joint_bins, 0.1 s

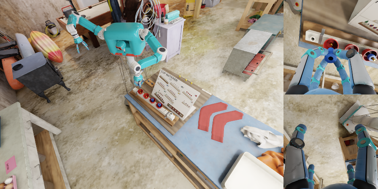R joints -5 127 23 118 131 -84 -54, 311 -375 1236, 1 1 -100, 1 100 1, 126, tips 0 -73 123, 72 0 123, 0 72 123, -72 0 123. L joints 59 57 -49 88 -101 97 163, 507 332 1026, 0 0 -100, -56 83 0, 21, tips 0 17 123, 17 0 123, 0 -18 123, -17 0 123. Torso joints 540. Base. Camera 1203 717 1849, -55 -30 -78, -32 94 -14

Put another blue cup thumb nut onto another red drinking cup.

128 128 128 128 128 128 128 255 128 128 128 128 128 128 128 128 128 128 128 128 128 127 127 126 127 127 127 12 128 128 128 128 128 128 128 128 128 128 128 128 128 128 128 128
